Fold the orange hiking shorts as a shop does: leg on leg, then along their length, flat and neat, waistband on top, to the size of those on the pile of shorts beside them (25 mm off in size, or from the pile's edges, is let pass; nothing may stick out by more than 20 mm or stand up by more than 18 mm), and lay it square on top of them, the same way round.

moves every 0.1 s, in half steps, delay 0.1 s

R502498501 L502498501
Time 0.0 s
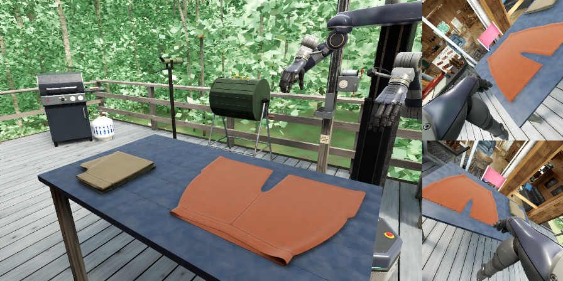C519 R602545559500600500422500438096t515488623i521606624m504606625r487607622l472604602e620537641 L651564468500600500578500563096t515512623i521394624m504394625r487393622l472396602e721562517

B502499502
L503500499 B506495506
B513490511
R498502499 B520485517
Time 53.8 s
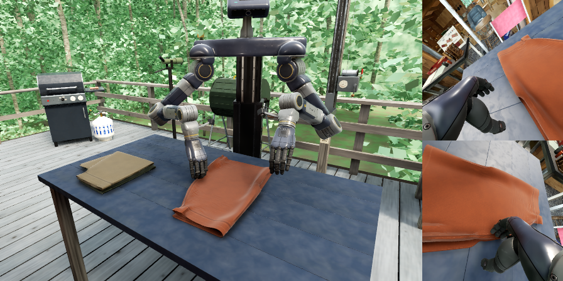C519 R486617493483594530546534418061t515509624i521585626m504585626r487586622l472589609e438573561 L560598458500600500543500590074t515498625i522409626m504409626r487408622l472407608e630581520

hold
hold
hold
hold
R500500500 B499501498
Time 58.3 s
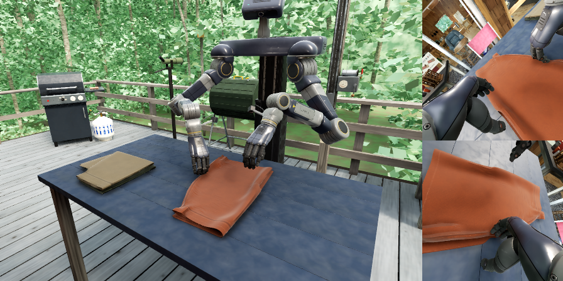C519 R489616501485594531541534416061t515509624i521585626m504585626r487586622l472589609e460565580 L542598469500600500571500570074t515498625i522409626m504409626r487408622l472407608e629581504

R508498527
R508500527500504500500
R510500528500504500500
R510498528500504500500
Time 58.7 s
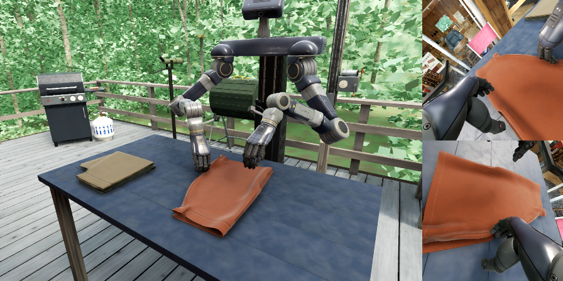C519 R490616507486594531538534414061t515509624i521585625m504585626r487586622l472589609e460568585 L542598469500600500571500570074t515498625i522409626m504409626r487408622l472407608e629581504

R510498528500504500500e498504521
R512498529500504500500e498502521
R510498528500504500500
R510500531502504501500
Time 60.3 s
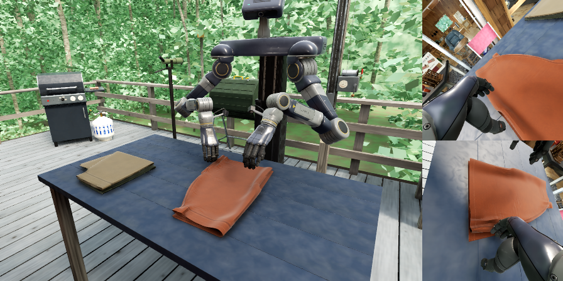C519 R500616533488594531532534411061t515509624i521585625m504585626r487586622l472589609e464574607 L542598469500600500571500570074t515498625i522409626m504409626r487408622l472407608e629581504

R514498529
R514498529
R512500529
R510500528
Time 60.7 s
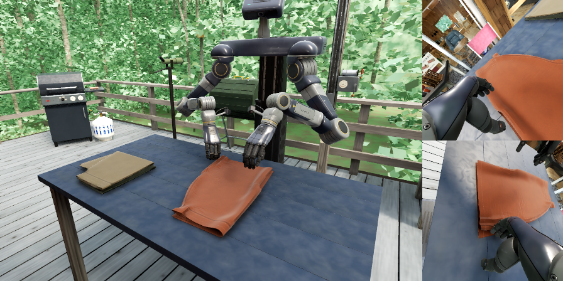C519 R503616539488594531532534411061t515509624i521585625m504585626r487586622l472589609e465575612 L542598469500600500571500570074t515498625i522409626m504409626r487408622l472407608e629581504

R509498530
R507498533
R503498531
R503498528
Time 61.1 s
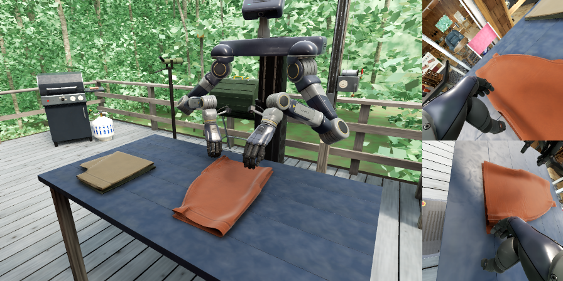C519 R505616546488594531531534411061t515509624i521585625m504585626r487586622l472589609e465574619 L542598469500600500571500570074t515498625i522409626m504409626r487408622l472407608e629581504

R500496524
R497494519
R494490516
R494486513
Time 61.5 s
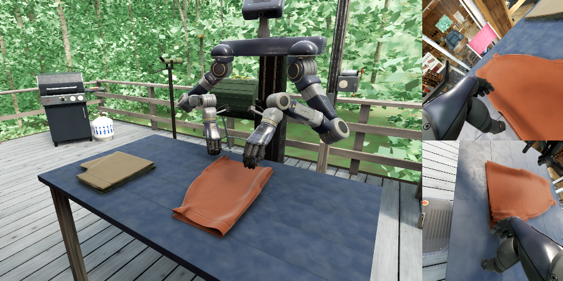C519 R504615550488594532532534411061t515509624i521585625m504585626r487586622l472589609e465571624 L542598469500600500571500570074t515498625i522409626m504409626r487408622l472407608e629581504

R492482512
R492480512
R491478511
R492480509
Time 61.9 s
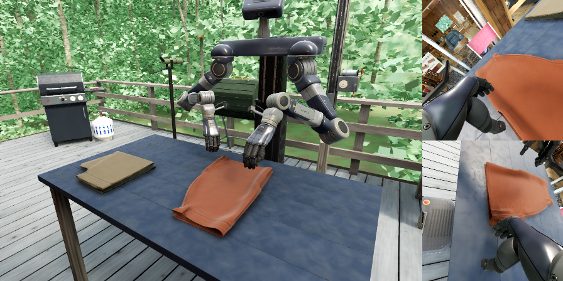C519 R502611553488594531532534411061t515509624i521585625m504585626r487586622l472589609e464569627 L542598469500600500571500570074t515498625i522409626m504409626r487408622l472407608e629581504

R496488507
hold
hold
hold
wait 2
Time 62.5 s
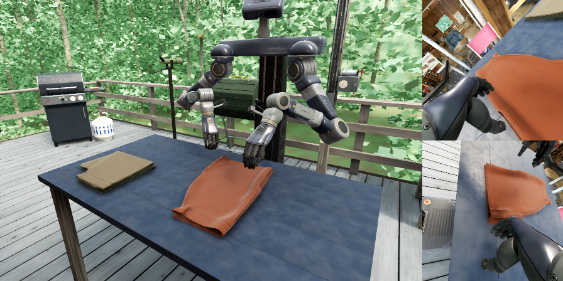C519 R501609554488594532532534411061t515509624i521585625m504585626r487586622l472589609e464568628 L542598469500600500571500570074t515498625i522409626m504409626r487408622l472407608e629581504

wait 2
R500496493500504500500t500499500i500501500m500501500r500501500 L500500500
R498492484498506499500t500498500l500501500 L500502500
R495490479497508498500 L499502497
R494490477497510498500i500502500m500502500r500502500 L499504497502498501500
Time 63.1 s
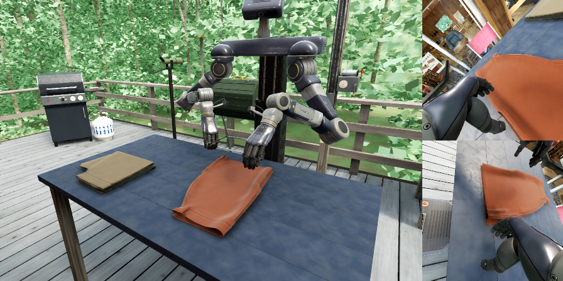C519 R501608551490594531529533410063t515508624i521586626m504586626r487587622l472589609e464569626 L542598469500600500571500570074t515498625i522409626m504409626r487408622l472407608e629581504

R493490474496510499500 L499504497
R495488472494512498500t500498500i500502500l501501500 L499504497501500503500t500501500i499499500m500499500r500499500l500499500
R494488469494514498500 L499504497501500503500
R492488466494514498500t500498500i500502500m500502500r500502500l500502499 L498504496i500499500
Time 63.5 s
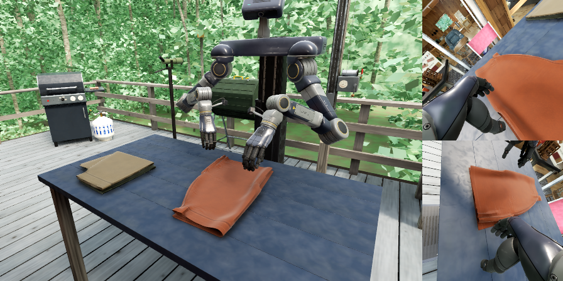C519 R499606545494596529521529407066t515506624i521588626m504588625r487588622l472589609e464571622 L541599468499600501571500571075t515498625i521408626m504408626r487407622l472407608e629582504

R492488461493514496500 L499504494502498501500
R493490459493516496500t500498500i500502500m500503500r500502500l499504499 L499506494t500501500m500499500r500499500l500498499
R493492459492516497500 L498506496
R495494458492516497500t500497500i500502500r500502500 L498506496501500503500i500499500
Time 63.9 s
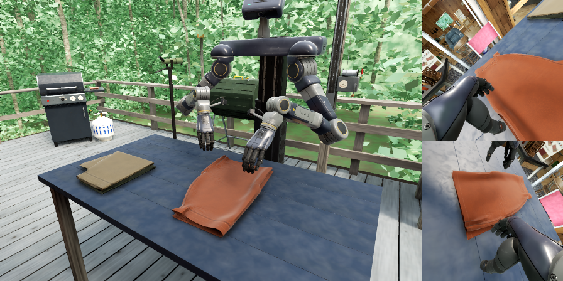C519 R498604535500597525511524404070t515504624i521590626m503590626r487590622l473590609e465574616 L541601467498600502570500572076t515499625i521408626m504407626r487407622l472407608e628582505

R497496455492518497500l500503499 L499506494
R496500452493518500500i500502500m501502500r500502500 L499506494502498501500m500499500
R499502448493518500500l500502499 L496506495503498502500
R500502447491518499500t500498500i500502500r500502500l500502499 L496506495t500501500r500499500l500497499
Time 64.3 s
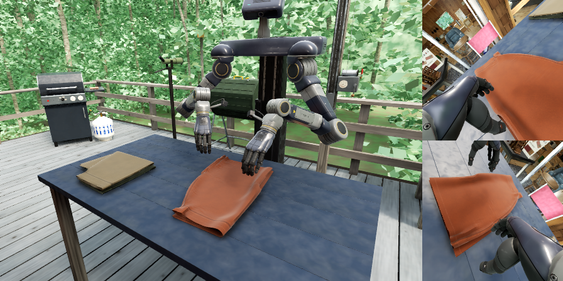C519 R497603524504598519498519402074t515502624i521592626m504592626r487592622l472593608e465576608 L540602465497600503569500572078t515499625i521407626m504407626r487406622l473408608e628583505

R502502446491516499500i500501500m500501500 L496508495501498503500
R502504446491516499500i500501500m500501500l500503499 L496508495501498503500i500499500l499497499
R502506446491518499500i500501500 L497506493
R502508446491518499500t501499500i500502500m500502500r501502500l499504499e505500465 L497506493502498501500m500499500r500499500l500499499
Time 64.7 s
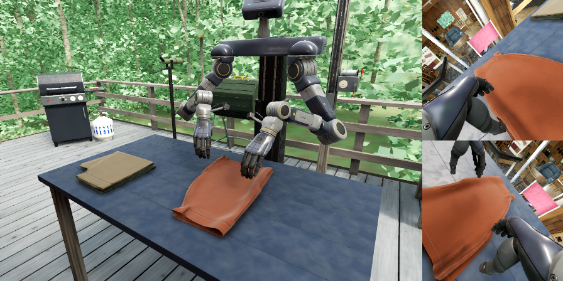C519 R498604512508599512485513402078t514500624i521593626m504593625r487594622l473593608e467578599 L539604464495600504569500573079t514500625i521406626m504406626r487406622l472405607e628583505

R503508449491518499500l500502499 L499508494
R501508452491518499500t500498500m500502500l500502499 L498506496501498503500t501501500i500499500
R502508458491516499500r500501500 L496506495502498504500
R501508462493514500500i500501500 L497506493m500499500l499496499
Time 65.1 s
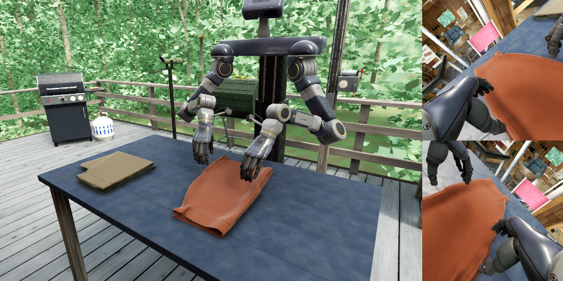C519 R498606500510599505472508404081t515499624i521595626m504595626r488595622l473594607e469578591 L538606462494600506567500574080t515501625i521405626m504405626r487405622l473408608e627583506

R500510464493514500500t500499500 L498506496
R500512468494514498500r500501500 L498504496502500501500r500499500
R498516474496510499500 L498504496
R498522477494506501500 L498504496501498503500
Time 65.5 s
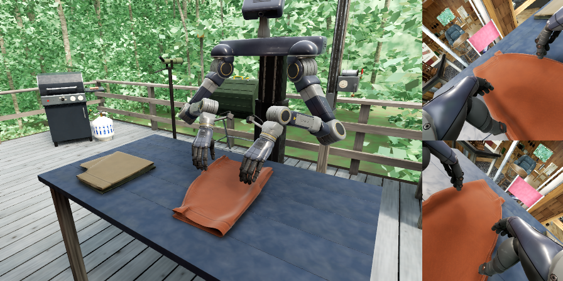C519 R498609492511599500463504407083t515498624i521596626m504595626r488596622l473595607e471579586 L537607461493599507567500574081t515501625i521405626m504405626r487404622l472404606e627583506

R499526480496504499500 L497504498
R498528484497504501500 L499504497t500501500i500499500l500499500
R497526486497506501500e503502495 L499504497
R501526488 L498504499
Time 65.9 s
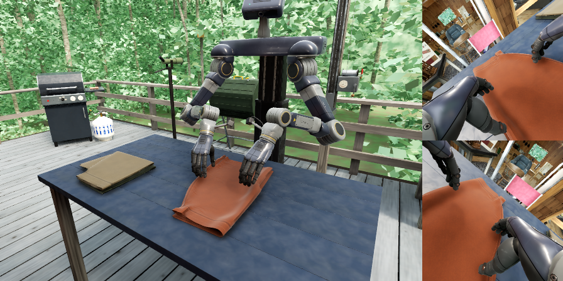C519 R498615487511599497459502409083t515497624i521596626m504595625r488597622l473595607e473580585 L537608459492599507567500575082t515502625i521404626m504405626r487404622l472403606e626584506

R499522490497504501500 L498502499502500501500
R499520494
R499510497 L500500500
R500502500
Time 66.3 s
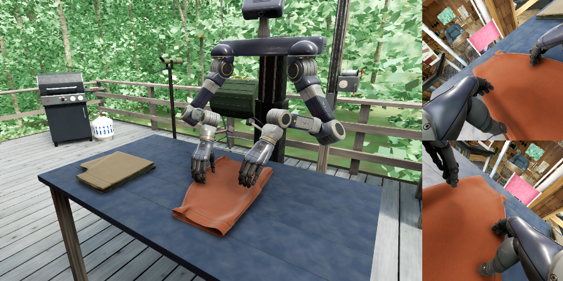C519 R497620484511599496457501410083t515497624i521596626m504595626r488597622l473595607e475581584 L536609459491599508567500575083t515502624i521404626m504405626r487404622l472404607e626584506

hold
L501498503
hold
hold
R501498503
hold
R501498503
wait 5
R501500503
hold
hold
R500500500
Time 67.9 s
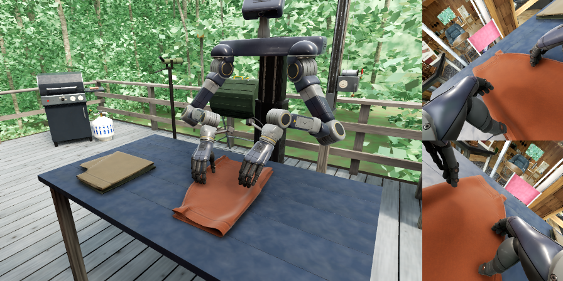C519 R497620485511599496457501410083t515497624i521596626m504595626r488597622l473595607e475581584 L536609459491599508567500575083t515502624i521404626m504405626r487404622l472404607e626584506

hold
R501500503
R501500503
hold
hold
R501500503
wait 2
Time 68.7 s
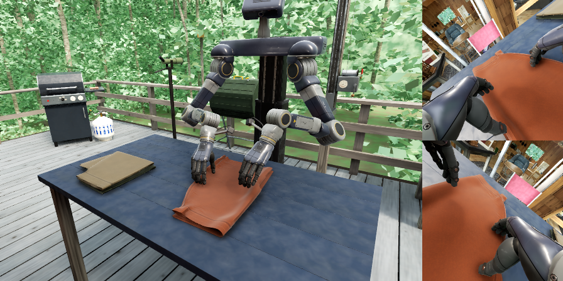C519 R497621484511599496457501410083t515497624i521596626m504595625r488597622l473595607e475581584 L536609459491599508567500575083t515502624i521404626m504405626r487404622l472404607e626584506

hold
R501500503498500499500
R501502503497500501500
R501502503496500502500
R501502503494500501500
hold
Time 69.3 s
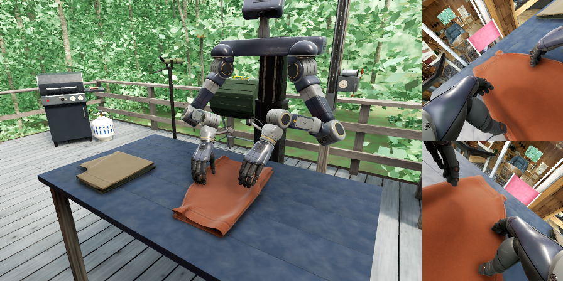C519 R498621485510599494457499410083t515497624i521596626m504595625r488597622l473595607e475582585 L536609459491599508567500575083t515502624i521404626m504405626r487404622l472404607e626584506

R500502500
hold
R502502501m500501500
R501504503t500501500
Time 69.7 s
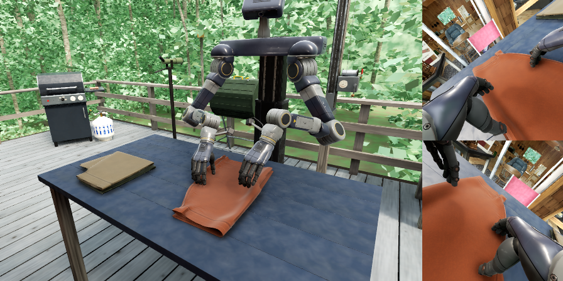C519 R497621484510599492457497410084t515497624i521596626m504595625r488597622l473595607e476582586 L536609459491599508567500575083t515502624i521404626m504405626r487404622l472404607e626584506

hold
Rm499501500
R498502503t500502500
R494502506
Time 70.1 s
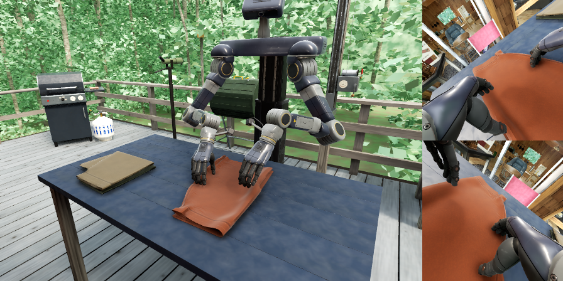C519 R497622484510599492457497410084t515497624i521596626m504596625r488597622l473595607e476583586 L536609459491599508567500575083t515502624i521404626m504405626r487404622l472404607e626584505

R494502506
R493504507
R493504507
R493502507
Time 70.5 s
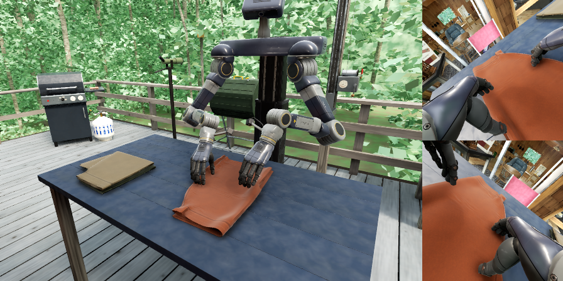C519 R496622485510599492457497410083t516498624i521596626m504596625r488597622l473595607e476583587 L536609459491599508567500575083t515502624i521404626m504405626r487404622l472404607e626584505

R493504507
R493504507
R492504509
R492504509t498500501
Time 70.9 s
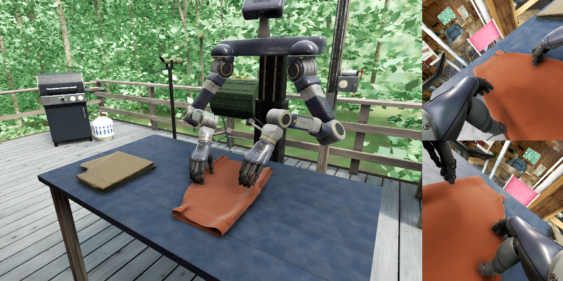C519 R495622486510599492457497410083t516498624i521596626m504597625r488597622l473595607e476583588 L536609459491599508567500575083t515502624i521404626m504405626r487404622l472404607e626584505

R492504509
R493506507
R493506507t497500500m500499500
R493504507t498502500i500499500r500495500l500498501
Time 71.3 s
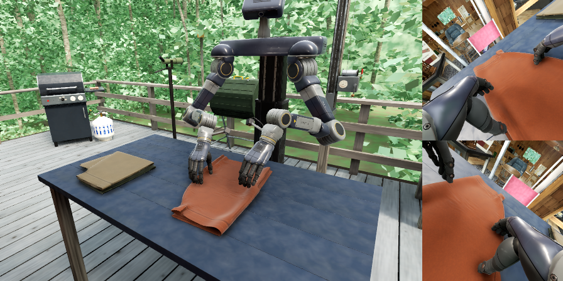C519 R494622487511599492457497410082t517499625i521596626m504597625r488597622l473595607e476583590 L536609459491599508567500575083t515502624i521404626m504405626r487404622l472404607e626583505

Rt498508500i500495500m500497500
Rt499515501i499492501m500495500
R497504505r500497500l500499501
Rt499509500m500495500r500497500l500498501
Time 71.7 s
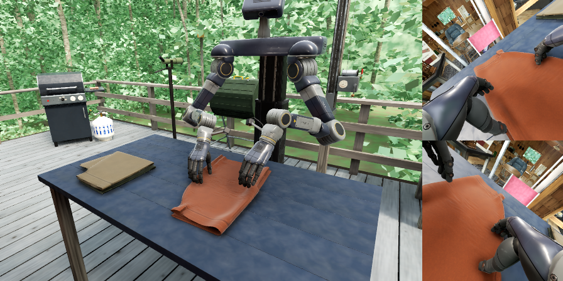C519 R494622487511599492457497410073t517504626i521590626m504595625r488592622l473593608e476583590 L536609459491599508567500575083t515502624i521404626m504405626r487404622l472404607e626584505

R498506503t498502499i500500499m500497500l500498501
Rt498499499i500502499m500499500r499498500
R499500502500500500500t498498499m499498500r499497500l500497501
R501496503t498500500i501500500m499497501r500495500l500496501
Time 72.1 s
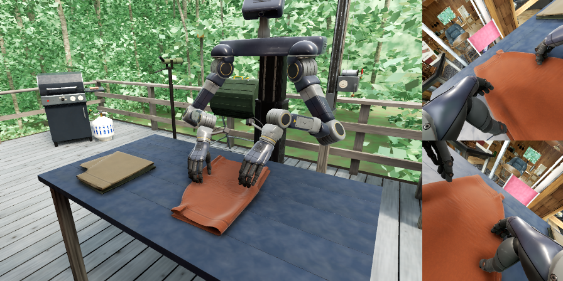C519 R494622487511599492457498410070t517506625i521589626m505592625r488589622l473591609e476583590 L536609459491599508567500575083t515502624i521404626m504405626r487404622l472404607e626584505

R501496503499500502500t498499500m500497500
R499492504i500499500l500498500
R499484504502498501500m500499500
R501480503
